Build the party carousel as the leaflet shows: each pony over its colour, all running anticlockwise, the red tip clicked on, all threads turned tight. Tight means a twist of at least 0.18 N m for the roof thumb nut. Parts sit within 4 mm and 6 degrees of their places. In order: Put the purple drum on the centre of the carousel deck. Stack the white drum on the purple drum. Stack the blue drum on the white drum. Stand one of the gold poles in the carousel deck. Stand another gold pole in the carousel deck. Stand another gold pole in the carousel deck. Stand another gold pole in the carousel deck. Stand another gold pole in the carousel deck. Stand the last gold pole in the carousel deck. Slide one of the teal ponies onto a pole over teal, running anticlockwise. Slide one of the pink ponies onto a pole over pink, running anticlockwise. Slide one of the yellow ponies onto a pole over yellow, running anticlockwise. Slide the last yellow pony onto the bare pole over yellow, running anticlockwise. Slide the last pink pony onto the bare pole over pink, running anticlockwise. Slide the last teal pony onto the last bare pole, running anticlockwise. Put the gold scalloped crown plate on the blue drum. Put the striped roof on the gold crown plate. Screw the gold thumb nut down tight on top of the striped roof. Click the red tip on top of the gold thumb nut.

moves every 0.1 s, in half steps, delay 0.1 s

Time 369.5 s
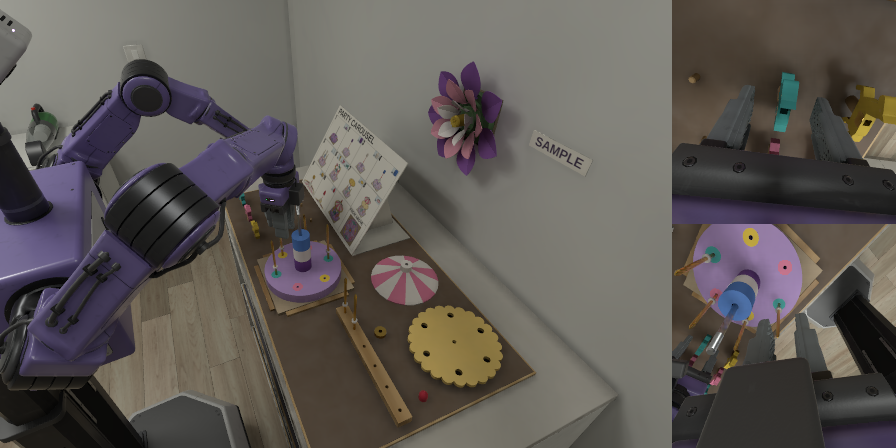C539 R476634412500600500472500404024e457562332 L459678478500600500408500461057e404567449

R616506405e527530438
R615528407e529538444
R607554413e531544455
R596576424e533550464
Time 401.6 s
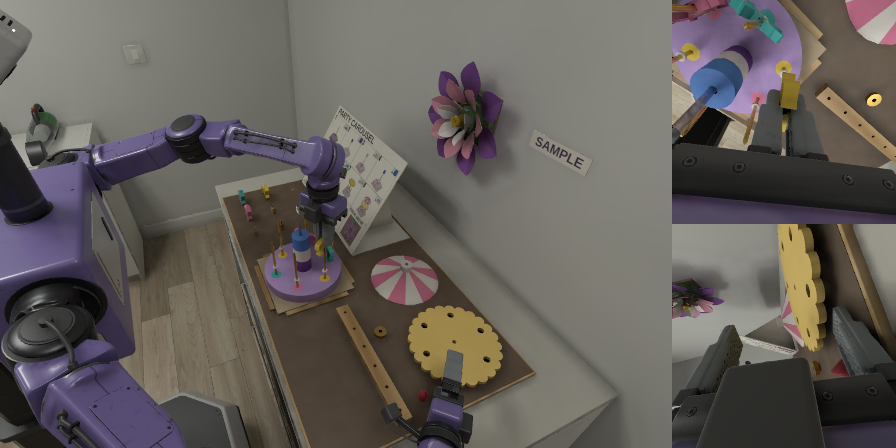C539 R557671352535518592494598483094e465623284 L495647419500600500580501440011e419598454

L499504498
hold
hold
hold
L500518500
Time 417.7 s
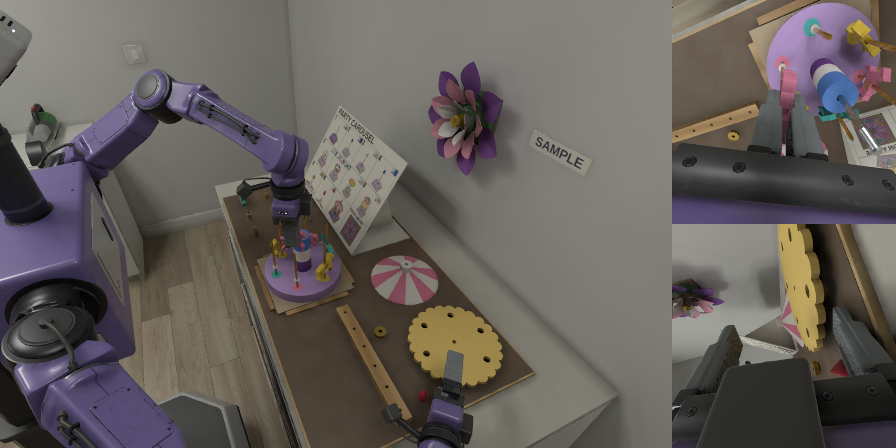C539 R557671351535518592494598483094e465623284 L478641411499600501512499599011e408575456

L500510503499500498500
hold
hold
hold
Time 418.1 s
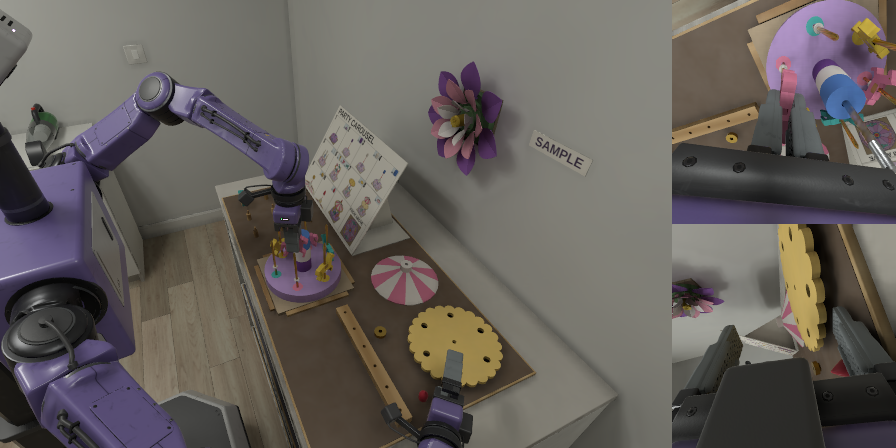C539 R557671352535518592494598483094e465623284 L478644411500600500512500599011e408576456

L497506500
L497512500
L497518500
L497518500
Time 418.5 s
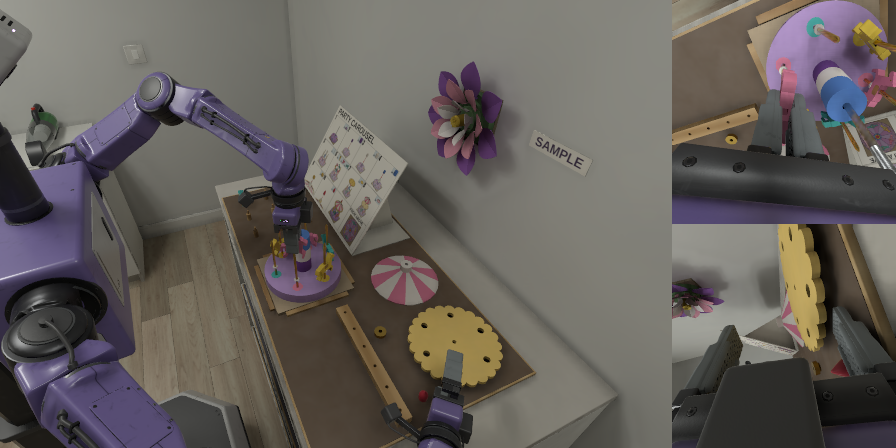C539 R557671352535518592494598483094e465623284 L478646411500600500512500599011e408576456

L498512501
hold
hold
hold
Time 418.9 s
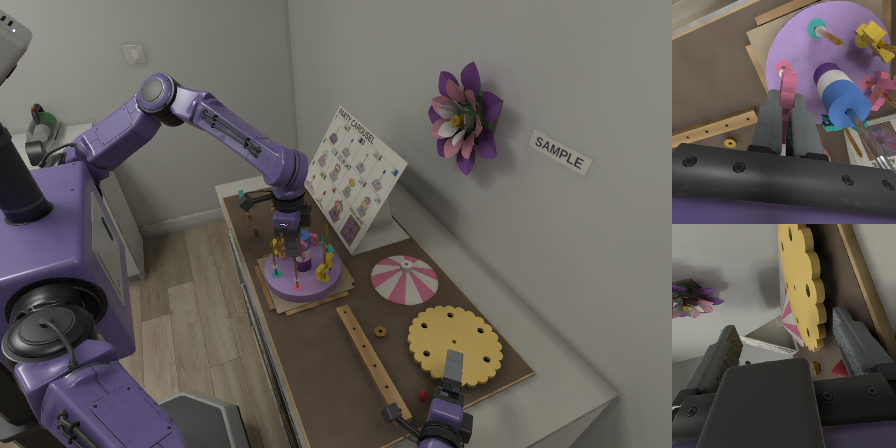C539 R557671352535518592494598483094e465623284 L477648411500600500512500599011e409576457

L500518500
L500538500
L499562498e515528506
L500574500e518534506
L499574498e517534505
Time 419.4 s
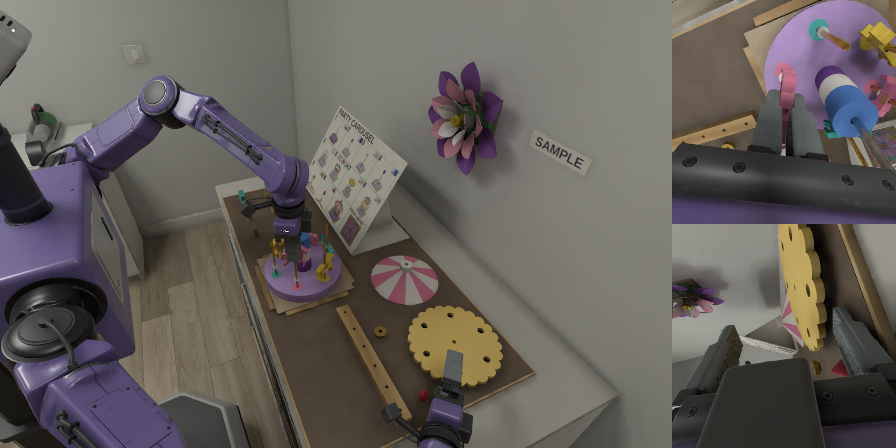C539 R557671352535518592494598483094e465623284 L478653411500600500511500599011e410579457

L499566498
L499550498
L500532500
L500516500
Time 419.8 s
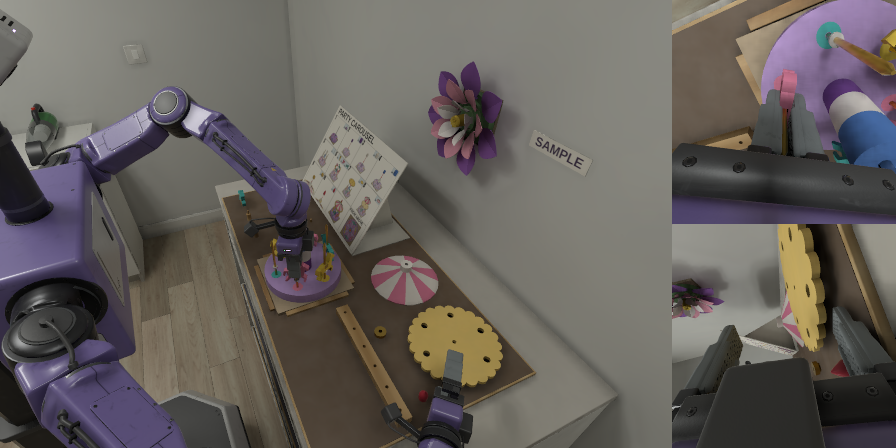C539 R557671352535518592494598483094e465623284 L477666411499600500511500599011e413584457

hold
hold
hold
hold
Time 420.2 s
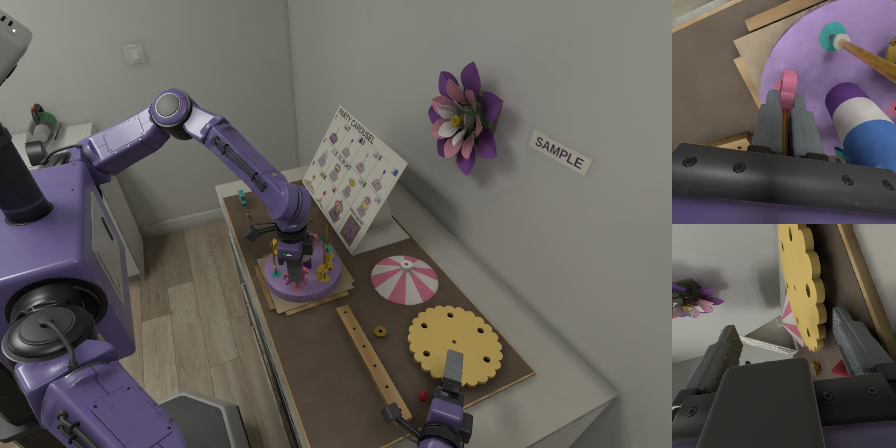C539 R557671352535518592494598483094e465623284 L477668411500600500512500599011e413585457

L500500503500500500519
hold
hold
hold
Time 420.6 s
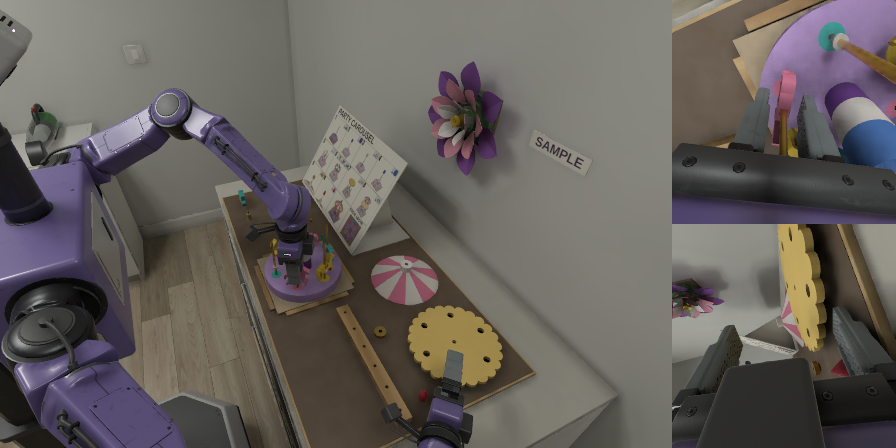C539 R557671352535518592494598483094e465623284 L477668411500600500512500599030e413585457

L500492500
L500472500
L500446500
L500418500e483468501
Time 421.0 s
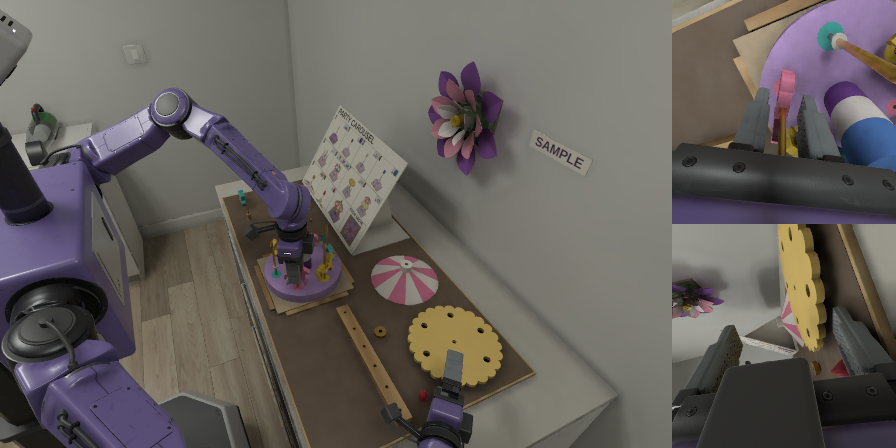C539 R557671352535518592494598483094e465623284 L478666411500600500512500599030e413584457

L497400502e480464503
L487400510500504500500
L473412527500514500500
L448428554500532500500
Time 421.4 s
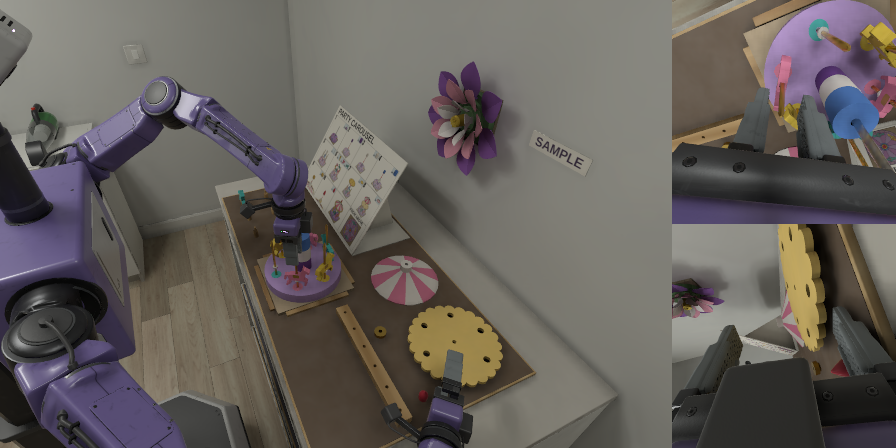C539 R557671351535518592494598483094e465623284 L477650412500600500512500599030e409577458

L426442581501548502500e432476592
L413460602501562502500e420494612
L410478615500568503500e412512618
L412494621500570503500e407528614
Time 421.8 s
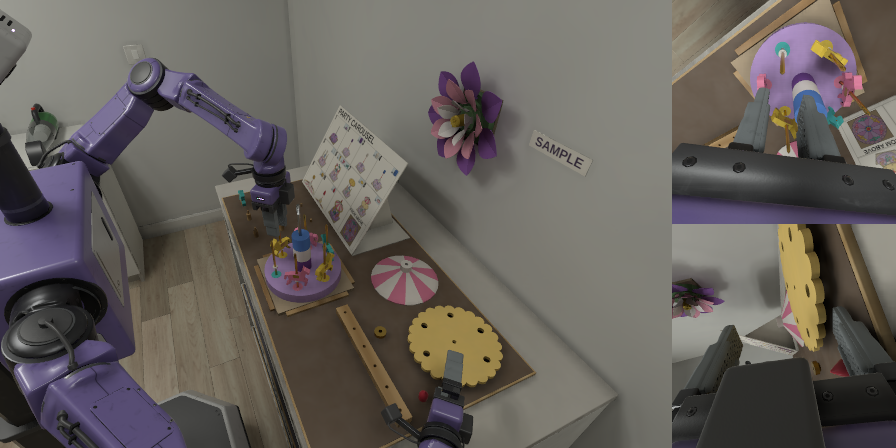C539 R557671351535518592494598483094e465623284 L466639424501600500537500593030e397572472

L414504624500572503500e403542607
L421514626501572502500e400554596
L425522628501570502500e400562584
L430530631501560502500e401566571
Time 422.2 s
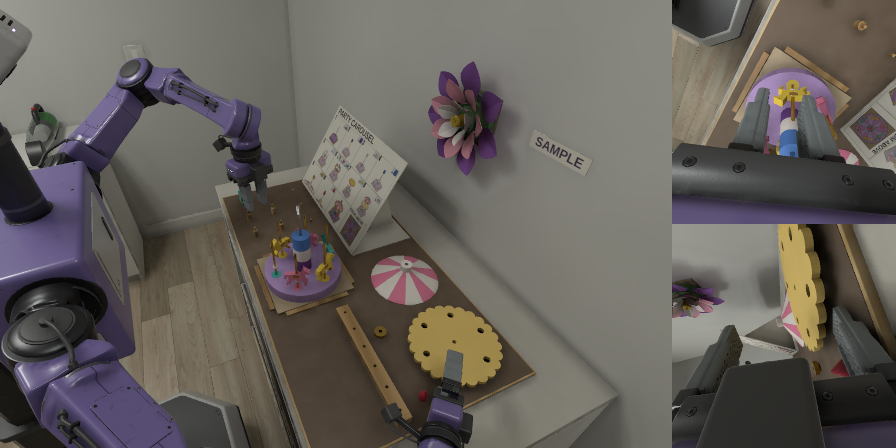C539 R557671352535518592494598483094e465623284 L450638446501600499574500568030e380579492

L434534633501548502500e401566558
L439540632501530502500e401562545
L443544631e411560532
L445550630e413556523
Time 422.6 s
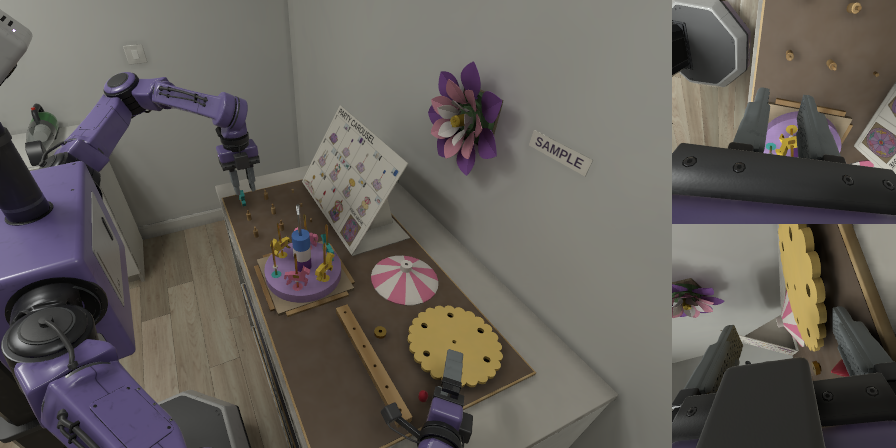C539 R557671352535518592494598483094e465623284 L438644470501600499591500542030e361591504

L448556631e423556515
L449562629e428550509
L454568623e440548504
L461576609
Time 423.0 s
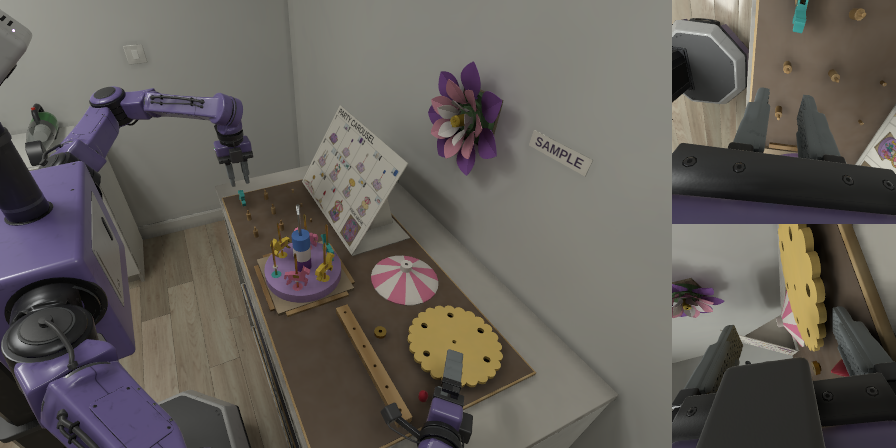C539 R557671352535518592494598483094e465623284 L429653493501600499592500540030e346601507

L470582588
L481586556
L490584526
L496576508
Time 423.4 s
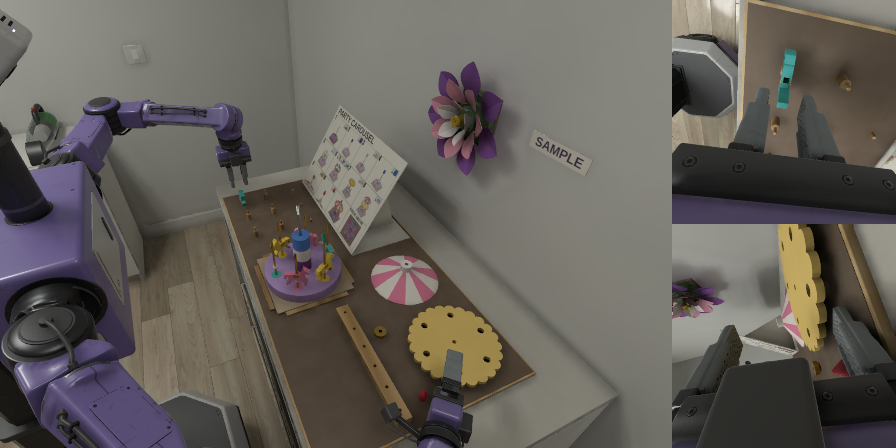C539 R557671352535518592494598483094e465623284 L423667510500600499592500540030e339607507

L498558501
L498534501
hold
hold
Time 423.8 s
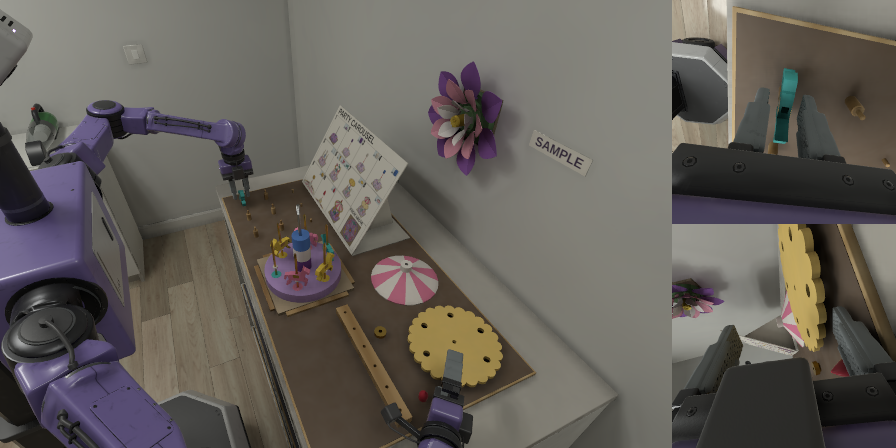C539 R557671352535518592494598483094e465623284 L423678511500600499592500540030e340609508

hold
L499500498500500500470
hold
L500500500
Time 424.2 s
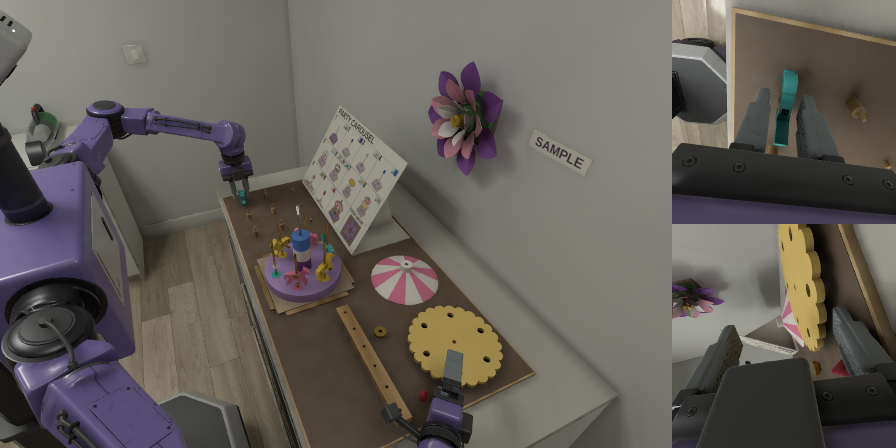C539 R557671352535518592494598483094e465623284 L423678511500600500592500540015e340609508

hold
L500494500
L500474500
L503450498
L507430489
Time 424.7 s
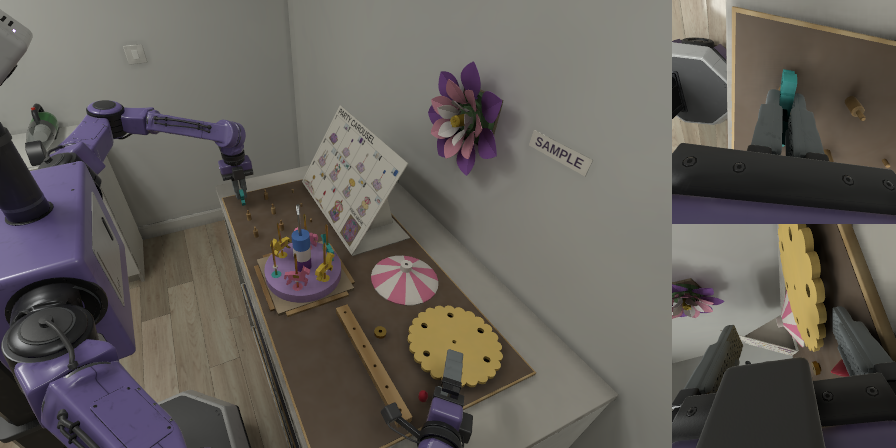C539 R557671352535518592494598483094e465623284 L423677511500600499592500540011e340609508

L513420472
L527414443
L540414415e546464500
L548416393e560460499
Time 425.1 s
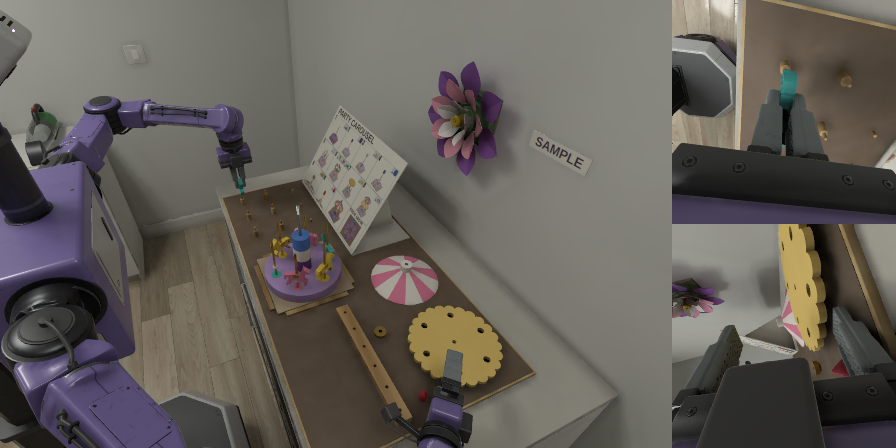C539 R557671352535518592494598483094e465623284 L425663506501600500592500540011e341605507

L552422382
L554430378
L555436375
L556440374
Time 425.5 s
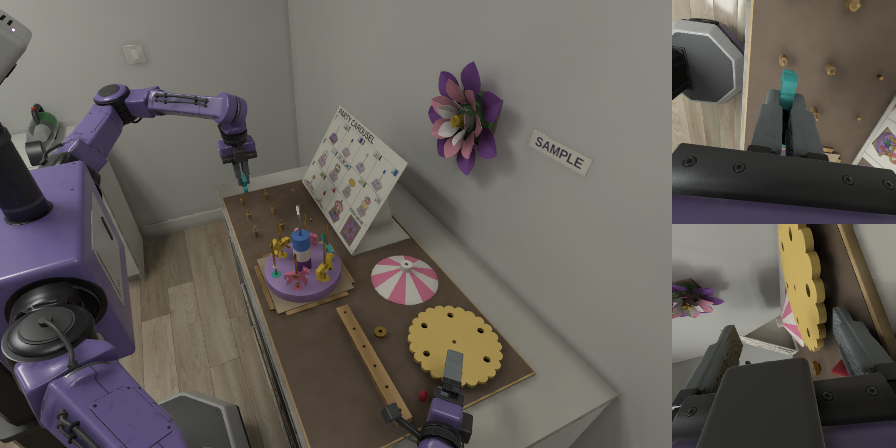C539 R557671352535518592494598483094e465623284 L434649486500600500592500540011e353597506

L558446370e593444462
L558450367e595448453
L560458366e596452444
L561466365e596454434
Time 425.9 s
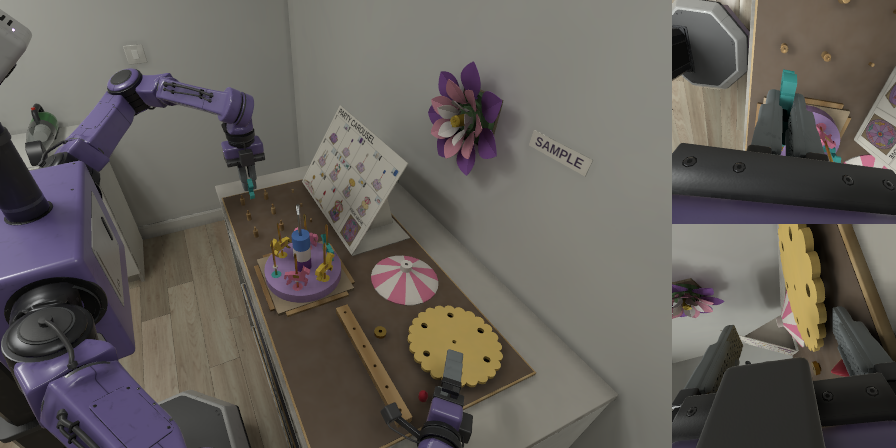C539 R557671352535518592494598483094e465623284 L445638463500600500592500540011e370586500

L562478362e597462426
L562494362e595474420
L558510370e590488421
L548530393e575504433
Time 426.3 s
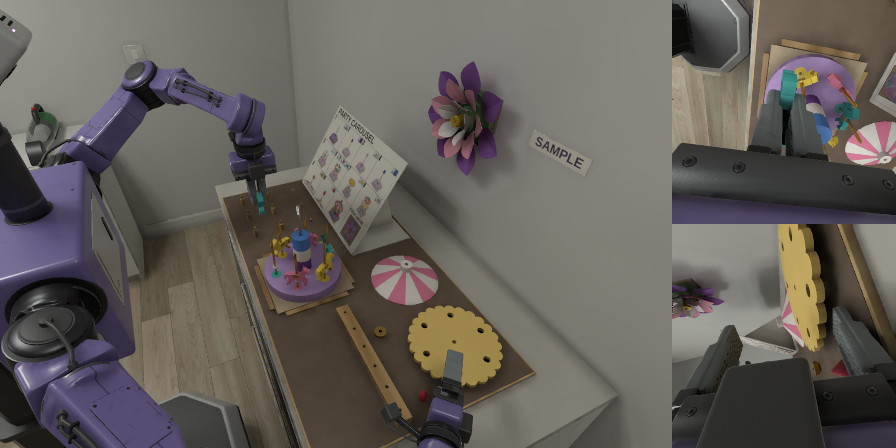C539 R557671352535518592494598483094e465623284 L456634438499600500592501540011e388578487

L536546423
L519554460
L509548485
L502530499
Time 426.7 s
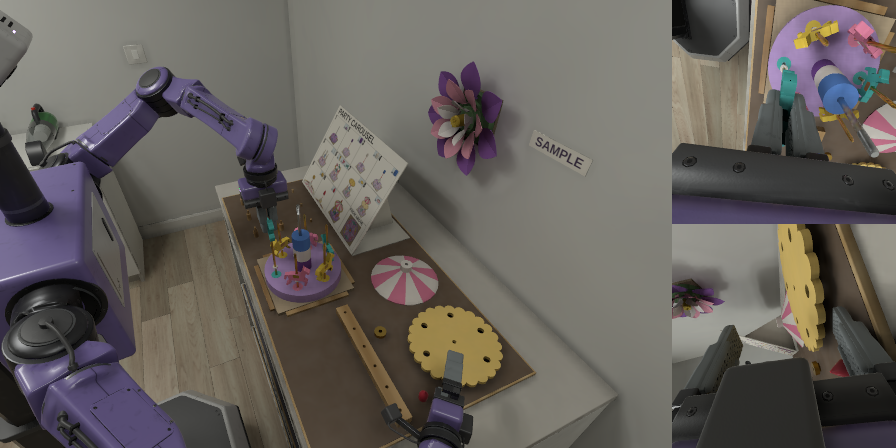C539 R557671351535518592494598483094e465623284 L463641422499600500592500540011e399579477

L501512502
hold
hold
hold
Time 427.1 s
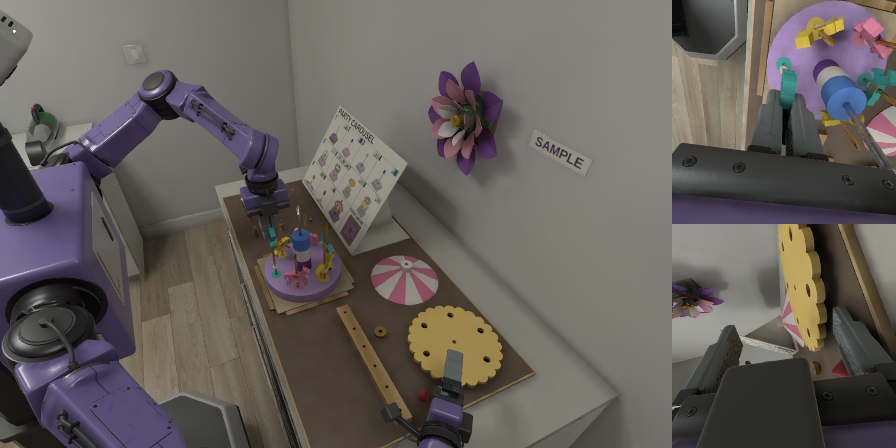C539 R557671352535518592494598483094e465623284 L463644422500600500592500540011e400581477

L498502501
L498504501
L498506501
L500508500
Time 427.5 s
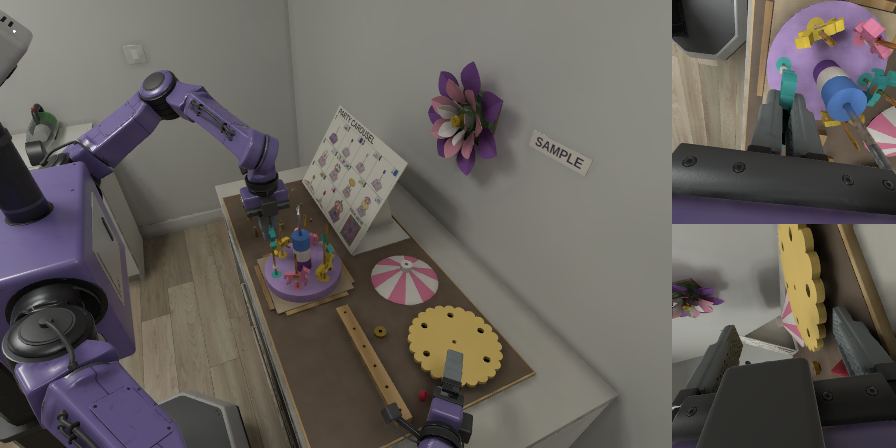C539 R557671352535518592494598483094e465623284 L463645422500600500592500540011e400581477

L500510500
L500510500
L500510500
L500508500
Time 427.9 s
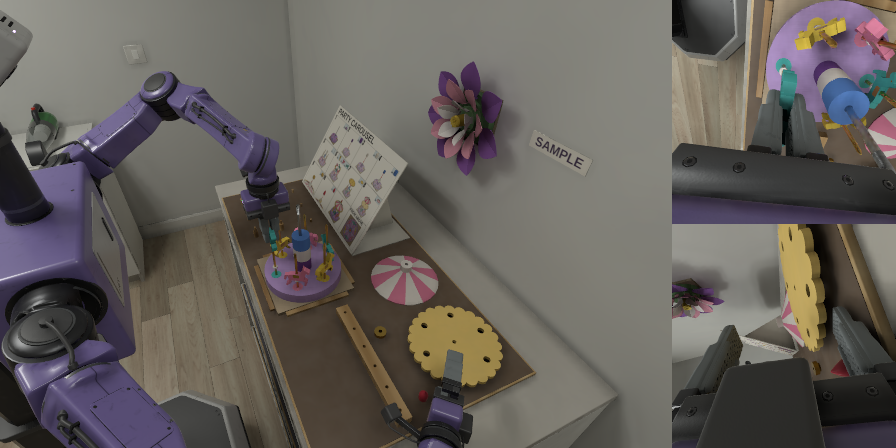C539 R557671352535518592494598483094e465623284 L463647422500600500592500540011e400582477

L498510501
L498508501
hold
L500502500
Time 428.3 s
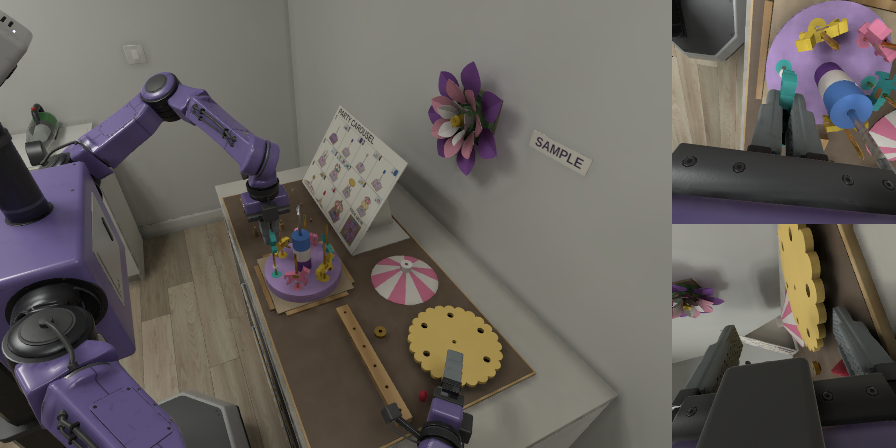C539 R557671352535518592494598483094e465623284 L463648422500600500592500540011e401582477

hold
hold
L500518500e507516505
L500538500
L498560501
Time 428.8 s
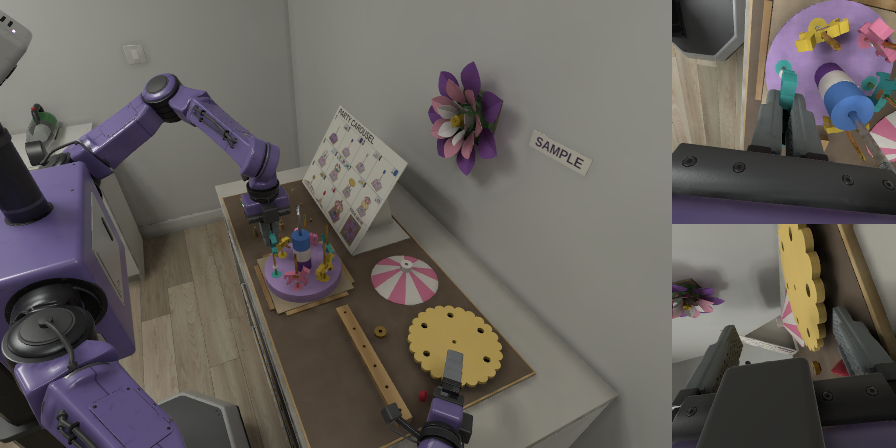C539 R557671351535518592494598483094e465623284 L463650422500600500592500540011e401583478

L498570501
L498572501
L500564500e512532503
L500548500e510528503
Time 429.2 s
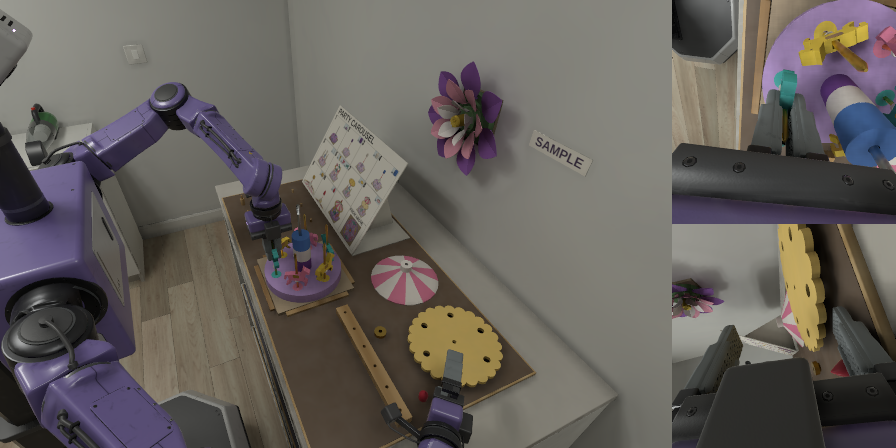C539 R557671352535518592494598483094e465623284 L463662422500600500592500540011e403588478

L500532500
L500516500
hold
hold
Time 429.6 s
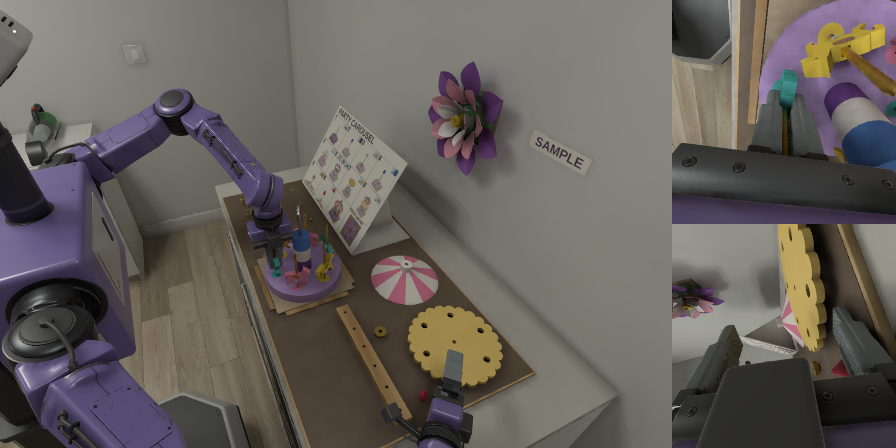C539 R557671352535518592494598483094e465623284 L463668422500600500592500540011e404592479

hold
R506502513
R511502524502502499500
R513500533
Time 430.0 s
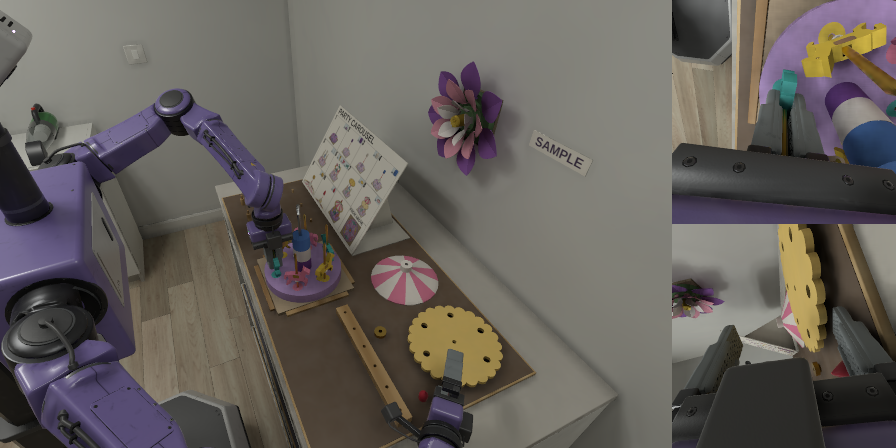C539 R557671353535518592494598483094e465623284 L463668422500600500592500540011e405592479

R514500530
R508500519
R503500510
hold
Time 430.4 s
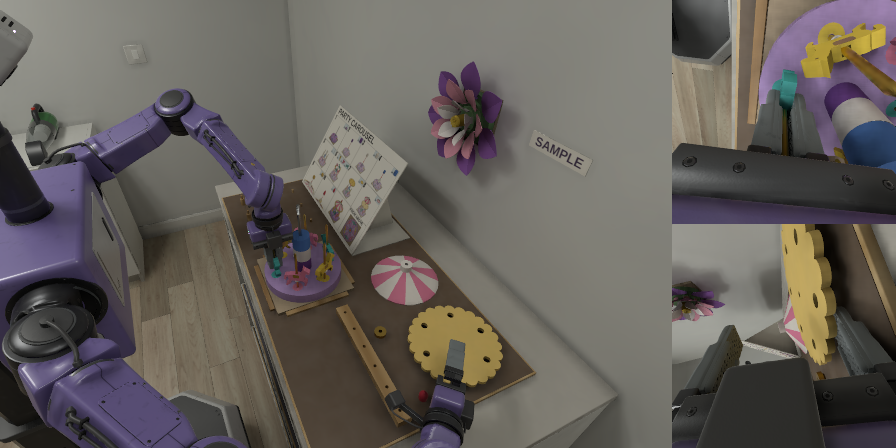C539 R559671357536517592494599484094e467624288 L463668422500600500592500540011e404592479

hold
hold
R500500500500500500460 L498500501500500500519
R500500500500500500460
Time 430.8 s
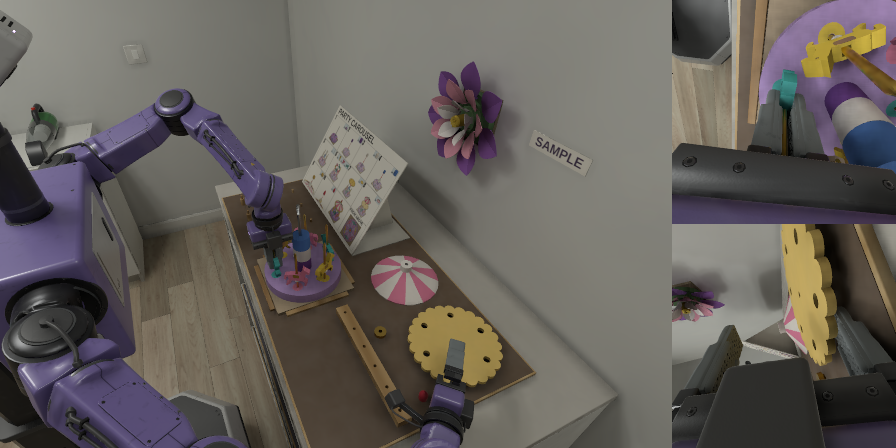C539 R559671358536517592494599484091e467624288 L463668422500600500592500540011e404592479

R500500500500500500460
R500498500500500500460
R500498500500500500460
R499498498500500500485
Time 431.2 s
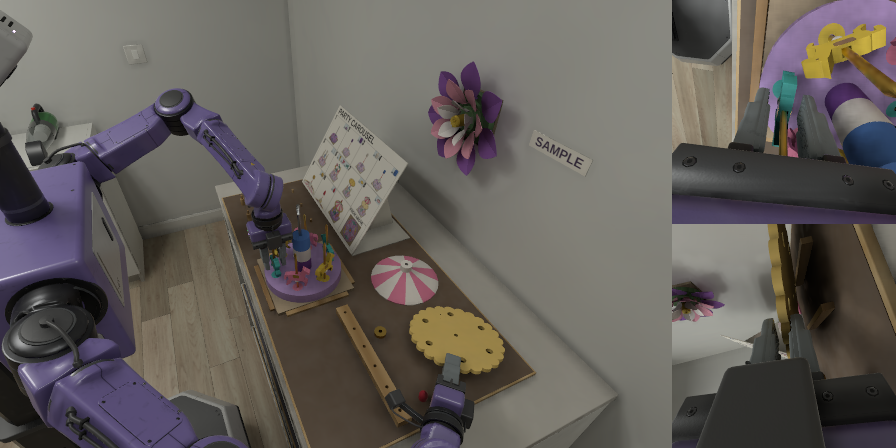C539 R560671358536517592494599484008e467624288 L463668422500600500592500540030e404592479

R499500498
hold
R498488501 L499486498
R498464501 L500464500
R492436509503492500500 L500430500
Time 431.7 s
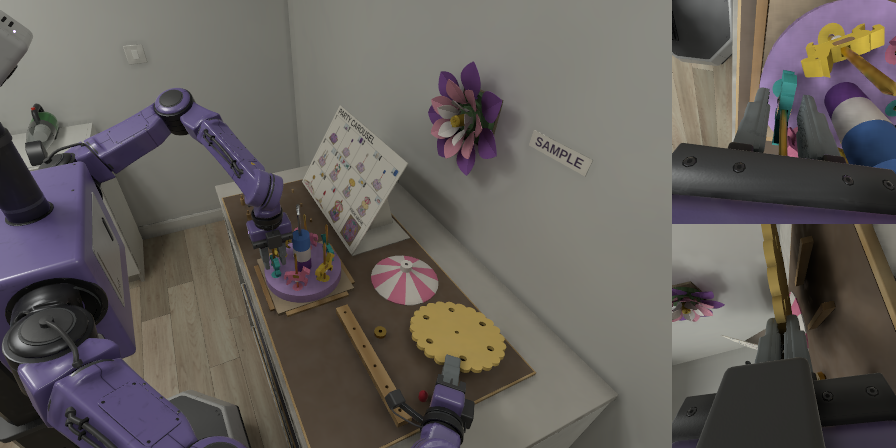C539 R559671357536517592494598484007e467624288 L463667422500600500592500540030e404592479

R476410521504480499500 L500400500e482456496
R449396542507456499500e506478508 L504376499504508502500e486448483
R421394565512430499500 L516362498511524504500e497444461
R398400581514410499500 L536358494518540506500e515446432
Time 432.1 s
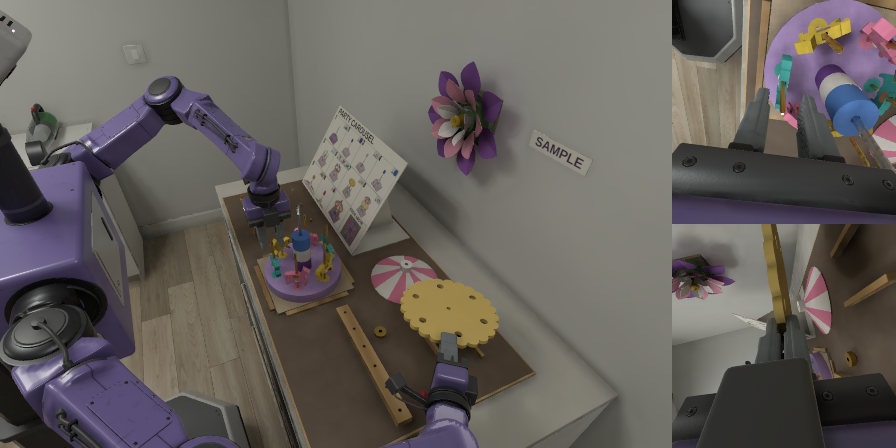C539 R554654362520515597497599486007e467619286 L464648422500600501593500538030e402584478

R387408586516402500500 L560360489523552507500e530454405
R382414586515402503500 L573368486527556505500e537464389
R379418585515402506500 L574374485527554502500e536476385
R383422587512420506500 L561390487523544500500e528486396
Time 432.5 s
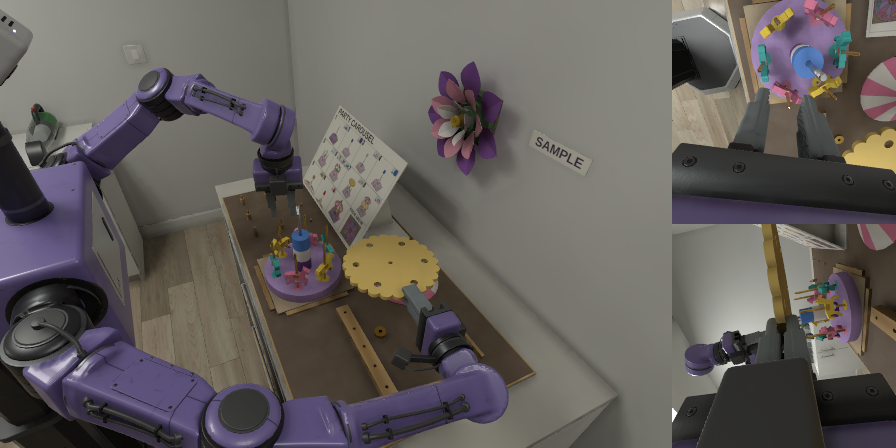C539 R534638377462505592501600495007e474618301 L474623420499599515600500507030e406576463

R387428592508448504500 L544414491514528499500
R390434597504474502500 L526446495509514498500
R390442600
R394462599 L503492498
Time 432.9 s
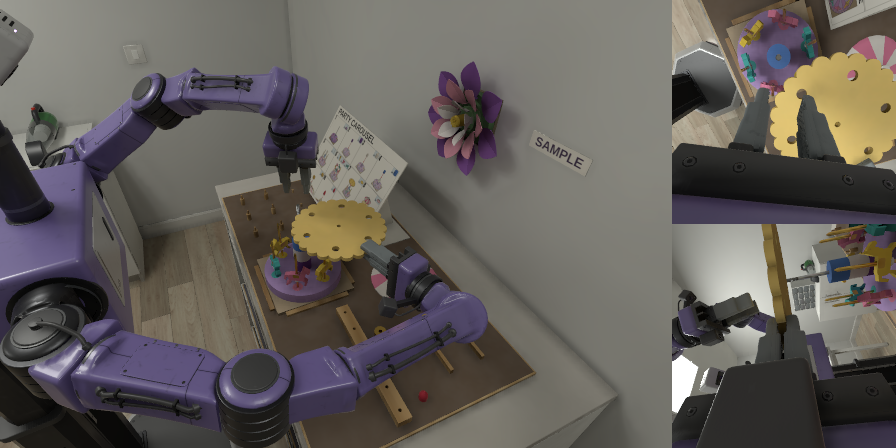C539 R514625394435501576500600499007e478615311 L482609418502597523600500490030e409574447

R399486598
R413506584
R434518565 L501500502
R459518538
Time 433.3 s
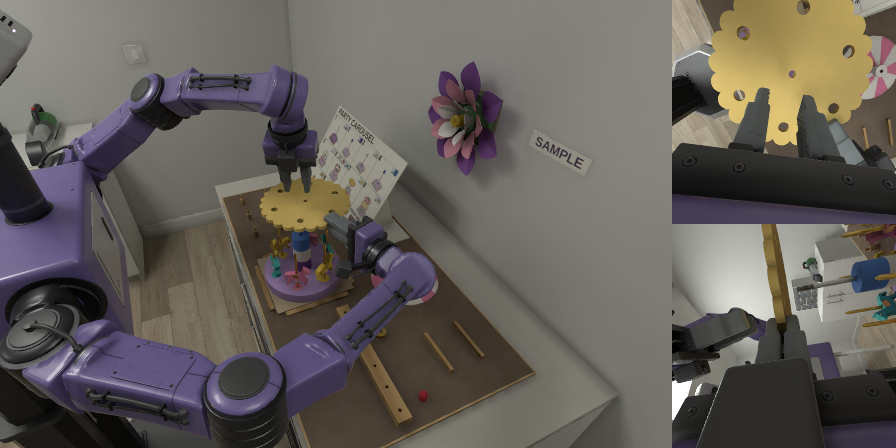C539 R496622411435501576500600499007e476611307 L482609419502597524600500490030e410573446

R479512519
hold
hold
hold
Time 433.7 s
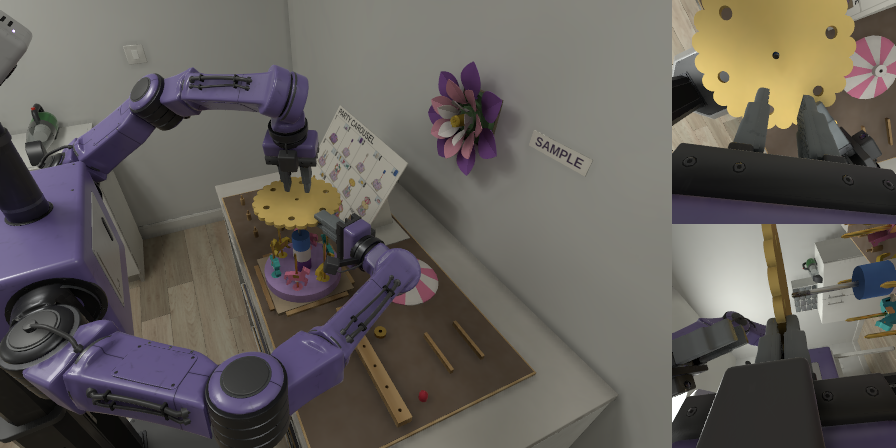C539 R493624414435501576500600499007e477611307 L482608418502597524600500490030e410573446

R502504499
R500510497503500500500
R500514497
R499516498
R500510500 L500500500
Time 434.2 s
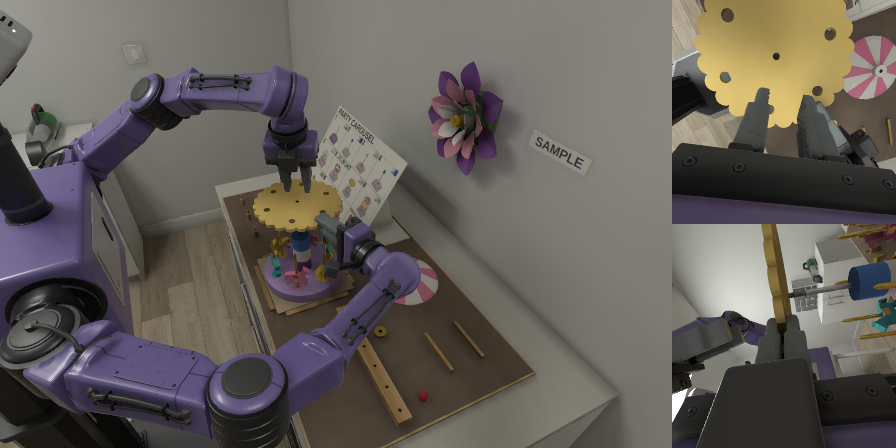C539 R493626414435500576500600501007e477612307 L482608418502597524600500490030e410573446

hold
R500500500
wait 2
R500522500
R500546500
